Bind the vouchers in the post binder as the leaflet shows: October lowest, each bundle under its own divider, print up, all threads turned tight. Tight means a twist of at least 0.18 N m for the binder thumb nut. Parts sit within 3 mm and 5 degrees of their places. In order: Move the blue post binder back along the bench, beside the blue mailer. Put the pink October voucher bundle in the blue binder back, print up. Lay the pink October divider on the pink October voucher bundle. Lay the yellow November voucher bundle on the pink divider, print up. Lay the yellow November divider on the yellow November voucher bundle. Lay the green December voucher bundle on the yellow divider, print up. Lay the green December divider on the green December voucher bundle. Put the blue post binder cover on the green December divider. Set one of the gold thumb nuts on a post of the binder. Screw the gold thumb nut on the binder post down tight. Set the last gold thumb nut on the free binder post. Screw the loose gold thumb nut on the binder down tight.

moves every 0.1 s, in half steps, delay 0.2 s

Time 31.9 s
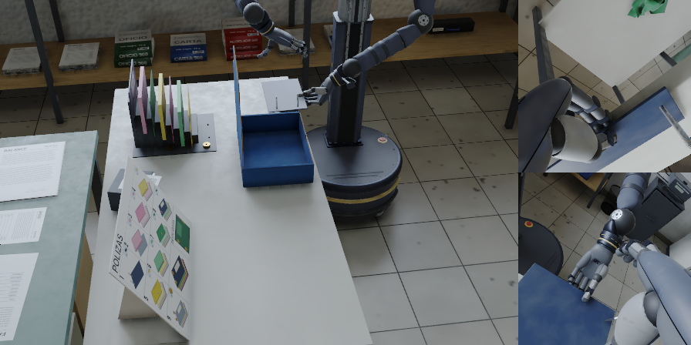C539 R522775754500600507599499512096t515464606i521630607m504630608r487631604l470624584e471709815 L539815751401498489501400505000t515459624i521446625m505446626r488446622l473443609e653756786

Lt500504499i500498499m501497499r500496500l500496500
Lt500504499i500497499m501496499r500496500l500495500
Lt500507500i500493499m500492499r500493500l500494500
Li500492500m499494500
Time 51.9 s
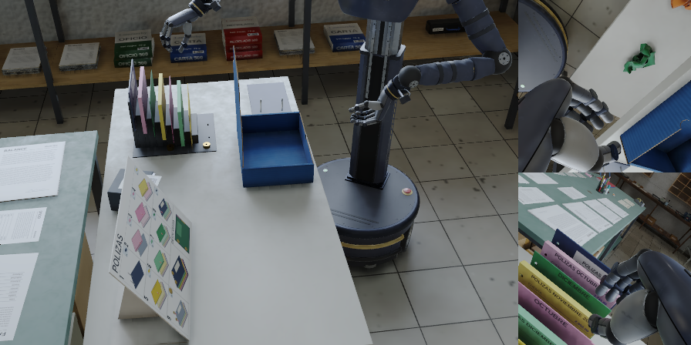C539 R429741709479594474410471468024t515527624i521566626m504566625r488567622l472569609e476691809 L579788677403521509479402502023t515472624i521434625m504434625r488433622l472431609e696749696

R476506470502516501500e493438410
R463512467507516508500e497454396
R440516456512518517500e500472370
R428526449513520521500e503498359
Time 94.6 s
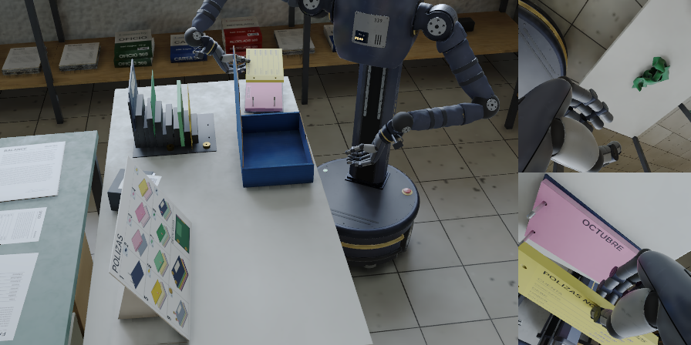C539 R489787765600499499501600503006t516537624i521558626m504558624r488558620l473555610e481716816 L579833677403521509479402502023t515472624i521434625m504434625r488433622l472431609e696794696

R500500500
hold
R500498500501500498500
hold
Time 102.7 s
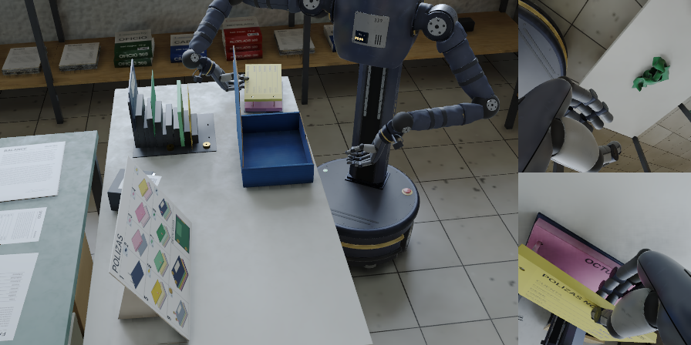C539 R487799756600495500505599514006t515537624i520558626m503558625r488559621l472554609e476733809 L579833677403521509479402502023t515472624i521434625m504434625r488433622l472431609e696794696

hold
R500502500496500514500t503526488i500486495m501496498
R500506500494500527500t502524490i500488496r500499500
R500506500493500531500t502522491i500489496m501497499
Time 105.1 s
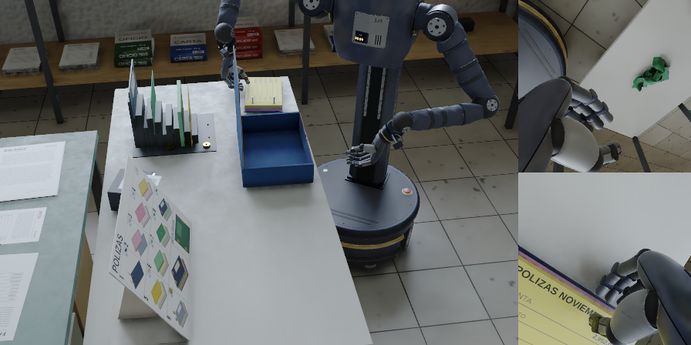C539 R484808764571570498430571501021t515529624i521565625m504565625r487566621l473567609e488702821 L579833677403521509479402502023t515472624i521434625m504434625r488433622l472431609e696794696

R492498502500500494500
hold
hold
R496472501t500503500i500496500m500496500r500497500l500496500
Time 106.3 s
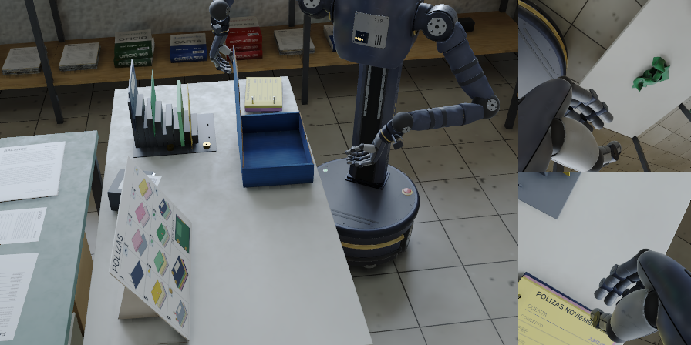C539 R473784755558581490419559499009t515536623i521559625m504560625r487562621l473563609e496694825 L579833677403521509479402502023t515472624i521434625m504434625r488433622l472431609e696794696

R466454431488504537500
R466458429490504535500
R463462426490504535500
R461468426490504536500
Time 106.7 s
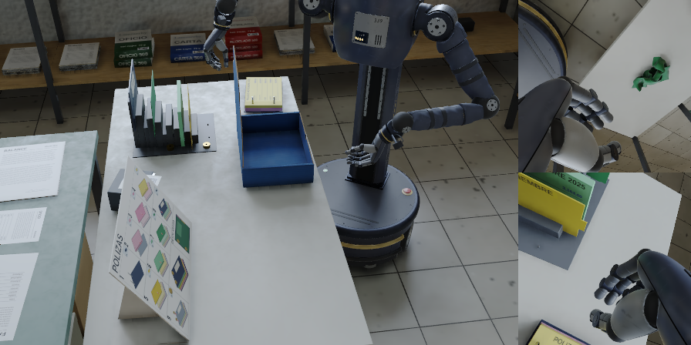C539 R465773740534592481406535499013t515533624i521561625m504561625r487562621l473563609e495691822 L579833677403521509479402502023t515472624i521434625m504434625r488433622l472431609e696794696

R461476426490504536500
R462482430488504537500
R461488435488502537500
R462494438488500535500
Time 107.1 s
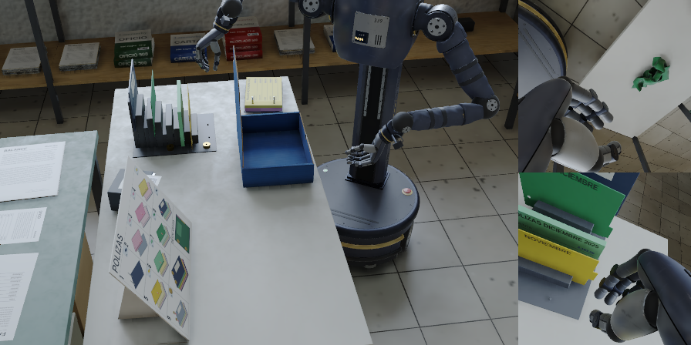C539 R455767722505596473400506500013t515533624i521561625m504561625r487562621l473563609e486696812 L579833677403521509479402502023t515472624i521434625m504434625r488433622l472431609e696794696

R462502443488500535500
R463508447488500535500
R462516451489500533500
R467528468492500521500
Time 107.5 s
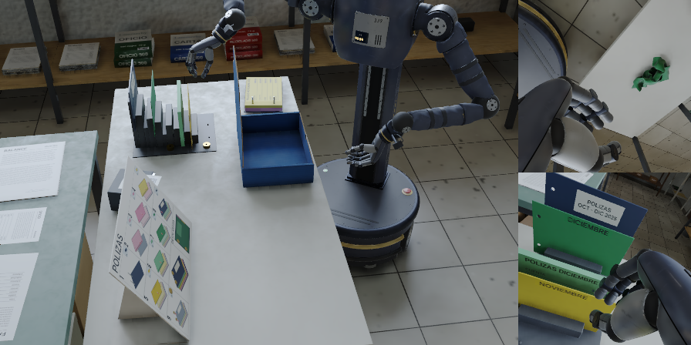C539 R447766710484593466401483500013t515533624i521561625m504561625r487562621l473563609e479704806 L579833677403521509479402502023t515472624i521434625m504434625r488433622l472431609e696794696

R475538487
R487528498
hold
hold
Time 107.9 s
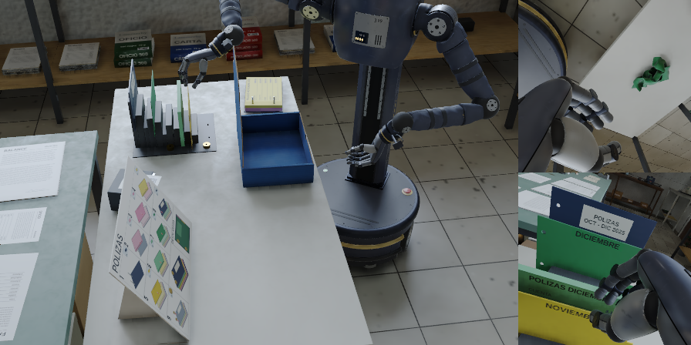C539 R440772704473588462404471502013t515533624i521561625m504561625r487562621l473563609e475709798 L579833677403521509479402502023t515472624i521434625m504434625r488433622l472431609e696794696

hold
hold
R498514501
R498528499
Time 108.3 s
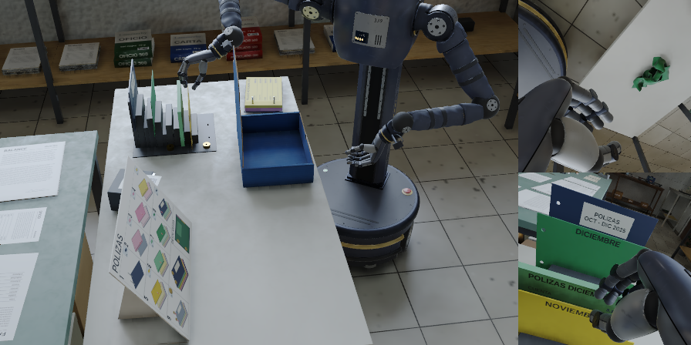C539 R440773704473588461404471502013t515533624i521561625m504561625r487562621l473563609e475710798 L579833677403521509479402502023t515472624i521434625m504434625r488433622l472431609e696794696

R498530499
R500522500
R502520501
R500518500
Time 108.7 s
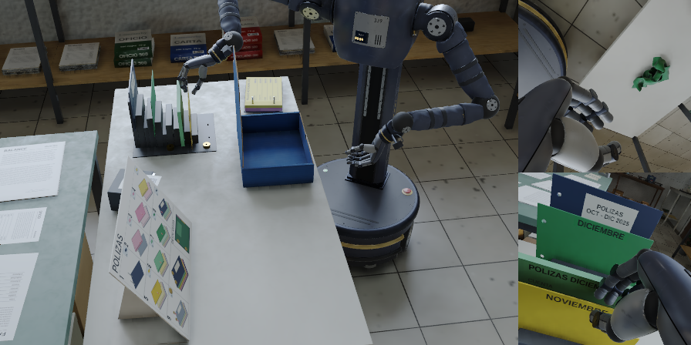C539 R439778704473588461404471502013t515533624i521561625m504561625r487562621l473563609e474711796 L579833677403521509479402502023t515472624i521434625m504434625r488433622l472431609e696794696

R500512500
R500506500
Rm499501501
Rt500505500i500497500m500497501r500497500l499501500
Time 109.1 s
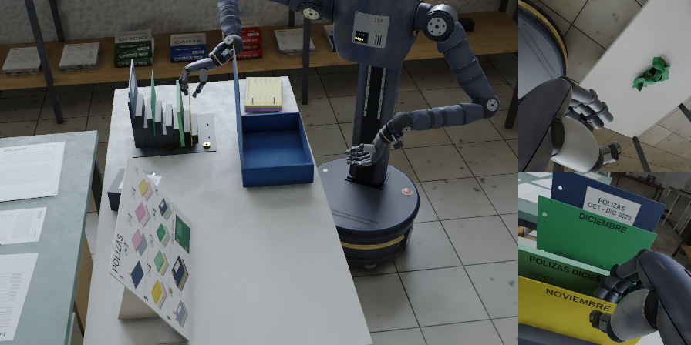C539 R440781704473588461404471502013t515533624i521561625m504560625r487562621l473564609e474712795 L579833677403521509479402502023t515472624i521434625m504434625r488433622l472431609e696794696

Ri500496500m500496500r500496500
Rt500505500i500496500m500495500r500496500
Rt500505500i500495500m500499500r501495500
Rt500504500i500495500r501501500
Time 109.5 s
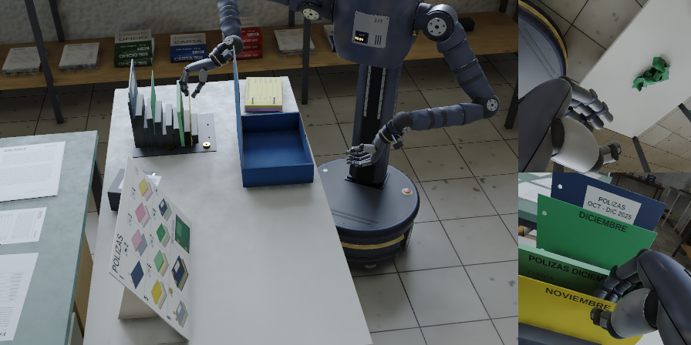C539 R440781704473588461404471502006t515537624i521558625m504558625r487559621l472564609e474712795 L579833677403521509479402502023t515472624i521434625m504434625r488433622l472431609e696794696

Rt500505500i500500499
R502500499t500503499i500497499m500498499r500499500
Rt501512495i499492497m500495498r500499500
Rt502521489i499485494m500492496r500497499l500499500
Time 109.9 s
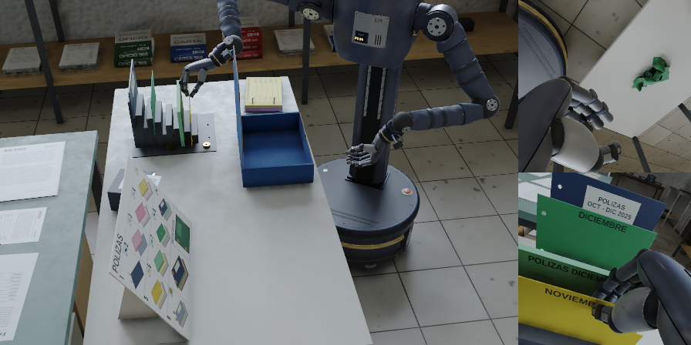C539 R439781704473588461404471502001t516541625i521557626m504558626r488559621l472565609e474712795 L579833677403521509479402502023t515472624i521434625m504434625r488433622l472431609e696794696

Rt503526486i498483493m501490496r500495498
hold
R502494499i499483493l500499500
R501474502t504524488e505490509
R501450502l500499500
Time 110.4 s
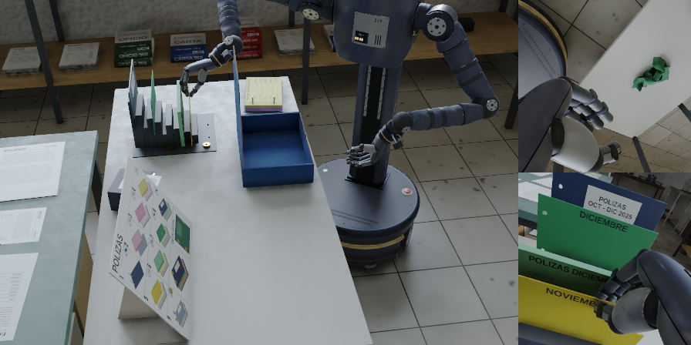C539 R439781704473588461404471501000t515544623i519555625m505556625r487558621l472564609e474712795 L579833677403521509479402502023t515472624i521434625m504434625r488433622l472431609e696794696

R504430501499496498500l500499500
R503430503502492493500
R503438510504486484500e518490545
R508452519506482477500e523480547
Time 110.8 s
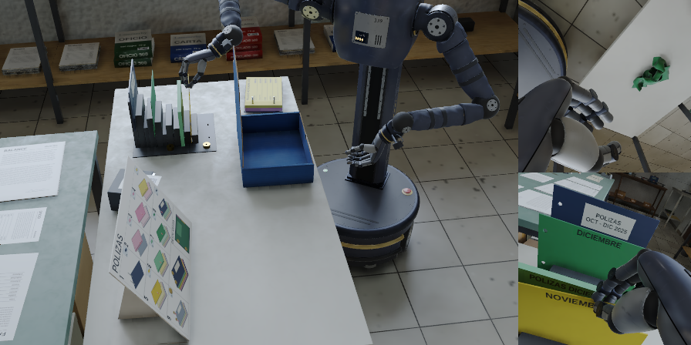C539 R440770704475588461404472499000t516544623i523555626m505556626r487557621l472562609e475710799 L579833677403521509479402502023t515472624i521434625m504434625r488433622l472431609e696794696

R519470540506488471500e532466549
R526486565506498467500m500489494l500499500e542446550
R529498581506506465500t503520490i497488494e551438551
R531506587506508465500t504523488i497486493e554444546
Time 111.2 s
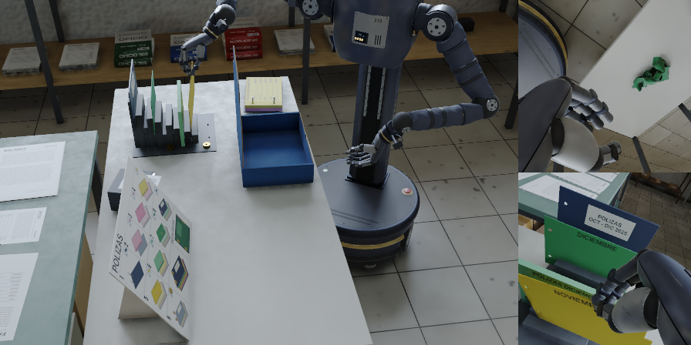C539 R443762710495593463401490489000t515546623i522552625m505556626r487555620l472562609e480706809 L579833677403521509479402502023t515472624i521434625m504434625r488433622l472431609e696794696

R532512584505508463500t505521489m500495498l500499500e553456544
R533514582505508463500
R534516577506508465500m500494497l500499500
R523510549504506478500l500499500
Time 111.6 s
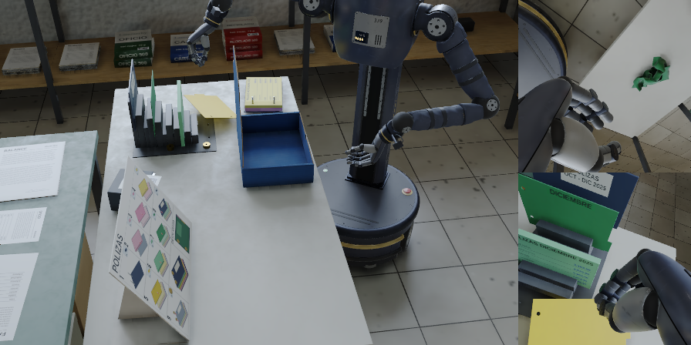C539 R451764729517592466402517495000t513549621i518554625m504552624r488554620l472561609e491694819 L579833677403521509479402502023t515472624i521434625m504434625r488433622l472431609e696794696

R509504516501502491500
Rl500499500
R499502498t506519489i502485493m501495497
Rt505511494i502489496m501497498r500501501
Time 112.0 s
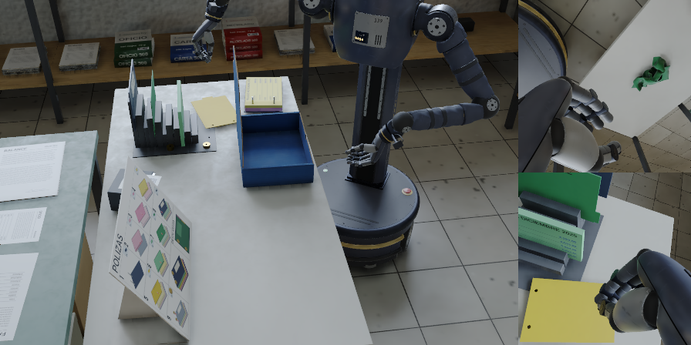C539 R455765737528590467404530498000t512549621i518554625m503552624r488554620l472560609e497692825 L579832677403521509479402502023t515472624i521434625m504434625r488433622l472431609e696794696

Rt503503498i502495499m500499500r500502501
Rt501493501i500500501m500502501r500502501
Rt500492502i501505501m500503501
Rt498478505i503524503m499513503r500506502l500501500
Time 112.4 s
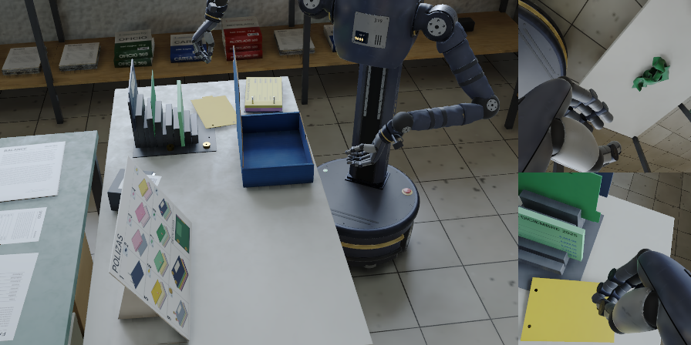C539 R455766737529590467405530498000t514548621i522554625m503553625r488555621l473559609e497692825 L579833677403521509479402502023t515472624i521434625m504434625r488433622l472431609e696794696

Rt499452503i502552498m499540502r499525503l497513501
Rt500434491i502564486m500557494r499553496l494532498
Rt501444485i499549482m501562481r500558488l495552486
Rt501463481i496525485m501539481r501546483l497548478
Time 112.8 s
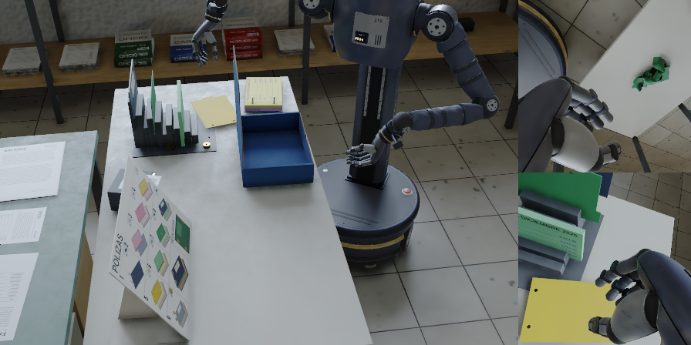C539 R455766737529590467405530498057t512513627i525591628m502579628r487571624l471567610e497692825 L579833677403521509479402502023t515472624i521434625m504434625r488433622l472431609e696794696

Rt501483488m501519488l501532478
Ri498505495m500506496l503513486
Rt501498497m500502498r500506495l503506493
Rr500504497
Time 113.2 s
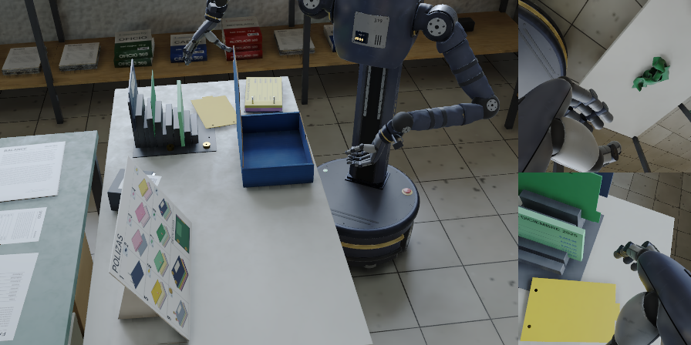C539 R455766737529590467405530498096t514465608i521627610m504629609r487626608l467621589e497692825 L579833677403521509479402502023t515472624i521434625m504434625r488433622l472431609e696794696

hold
hold
hold
R502502499499490502500
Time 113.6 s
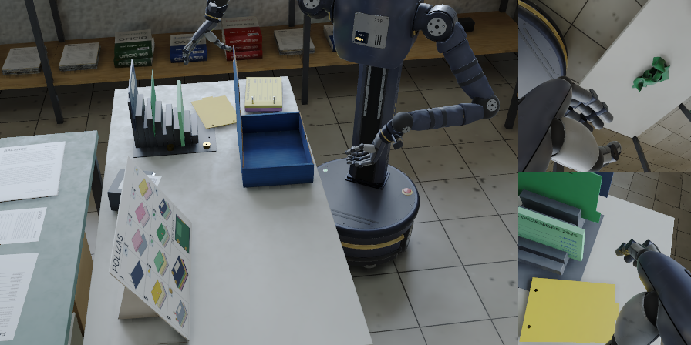C539 R455766737529590467405530498096t515463606i522630607m504631608r487631605l469625584e497692825 L579833677403521509479402502023t515472624i521434625m504434625r488433622l472431609e696794696

R503506497500480506500
R505508496500474508500
R505510496499468511500
R508512498499464511500
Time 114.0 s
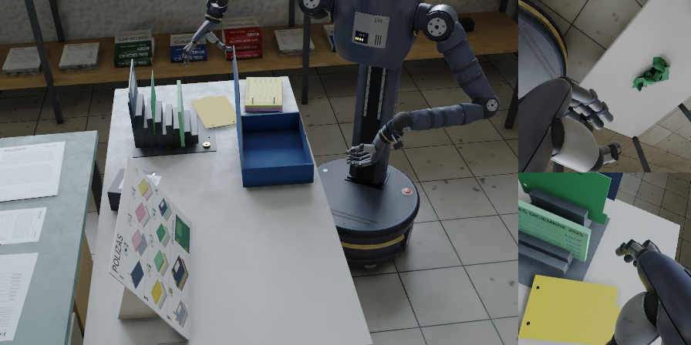C539 R455766737529591470404527489096t515463606i522630607m504631608r487631605l469625583e497693825 L579833677403521509479402502023t515472624i521434625m504434625r488433622l472431609e696794696

R508514500499464511500
R508514500501464510500
R508514500501464510500
R508516500499464511500
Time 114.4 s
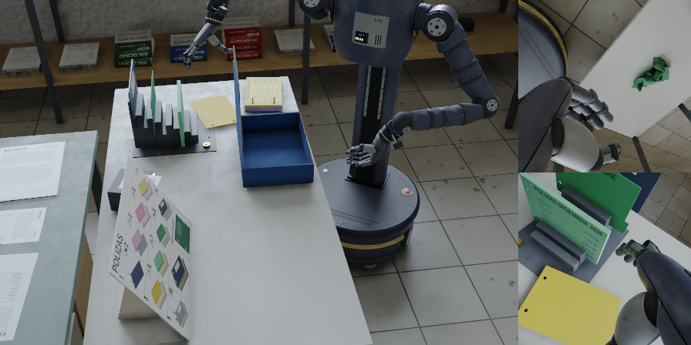C539 R457769737529593477409519464096t515463606i522630607m504631608r487631605l469625583e497696827 L579833677403521509479402502023t515472624i521434625m504434625r488433622l472431609e696794696

R510518499499464511500
R510518497499464511500
R508518498501464510500
R507520496501464510500
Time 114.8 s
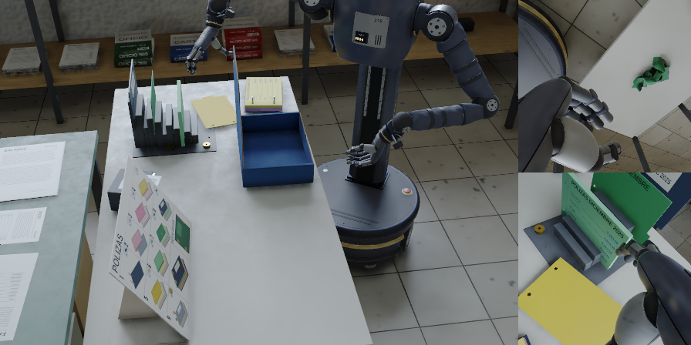C539 R459773737526595485422511438096t515463606i522630607m504631608r487631605l469625583e496700830 L579833677403521509479402502023t515472624i521434625m504434625r488433622l472431609e696794696

R508522493499464511500
R508524493499464509500
R506524494499464509500
R505524494499464509500
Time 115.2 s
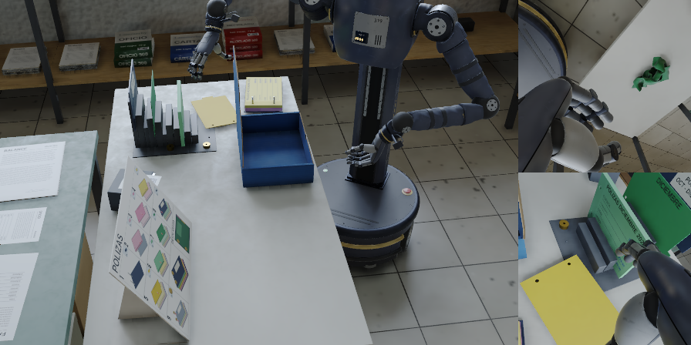C539 R460777736522597490438507422096t515463606i522630607m504631608r487631605l469625583e494704830 L579833677403521509479402502023t515472624i521434625m504434625r488433622l472431609e696794696

R506526492499464509500
R505526490500462508500
R505528488500462506500
R502528487498464507500
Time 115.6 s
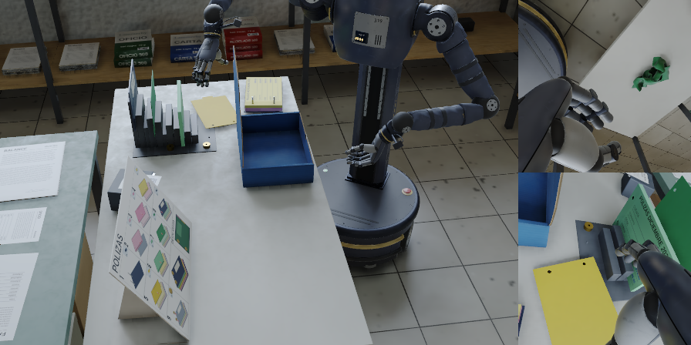C539 R461783734518598495461502408096t515463606i522630607m504631608r487631605l469625583e491710830 L579833677403521509479402502023t515472624i521434625m504434625r488433622l472431609e696794696

R502530487498464507500
R502530485498462507500
R501532483498462507500
R500532481498464507500
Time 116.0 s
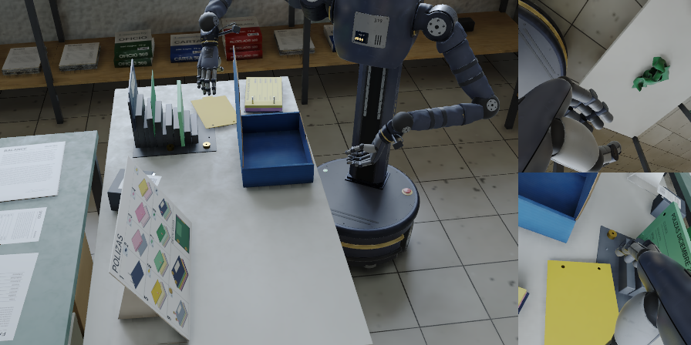C539 R462789732514599499488500401096t515463606i522630607m504631608r487631605l469625583e487717826 L579833677403521509479402502023t515472624i521434625m504434625r488433622l472431609e696794696

R500532481500464506500
R500532481500464506500
R500530481499466504500
R500524485499472502500
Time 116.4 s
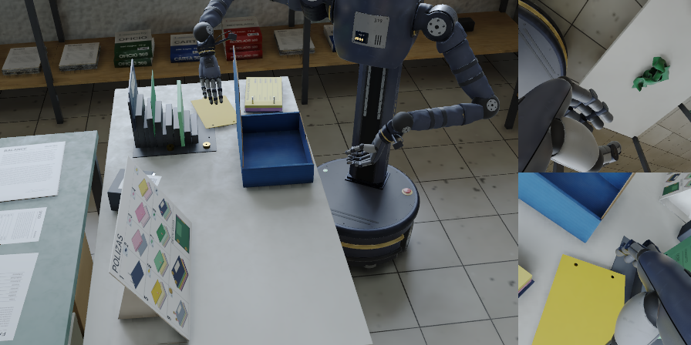C539 R462796728509600501516499401096t515464606i522630607m504631608r487631605l469625583e482723820 L579833677403521509479402502023t515472624i521434625m504434625r488433622l472431609e696794696

R499518490499480502500
R501508496499490502500
R502502499
hold
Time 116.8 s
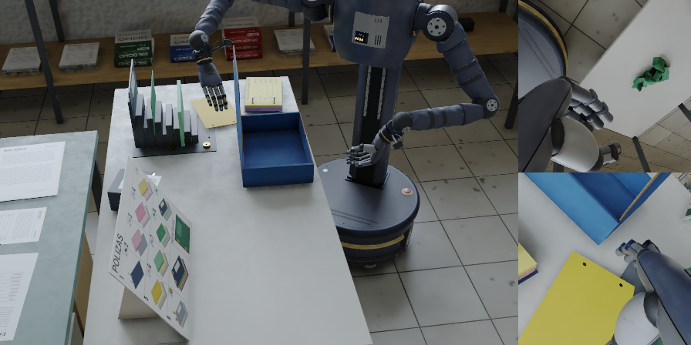C539 R462801725507600501534499406096t515464606i522630607m504631608r487631605l469625583e478728814 L579833677403521509479402502023t515472624i521434625m504434625r488433622l472431609e696794696

hold
R498524501
R497546503
R499556502501500502500
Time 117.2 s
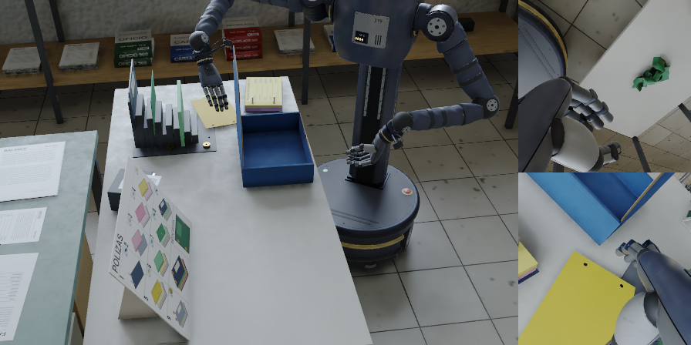C539 R462803725506600501534499406096t515464606i522630607m504631608r487631605l469625583e478729814 L579833677403521509479402502023t515472624i521434625m504434625r488433622l472431609e696794696

R499554502
R498542501
R500528500
R500514500
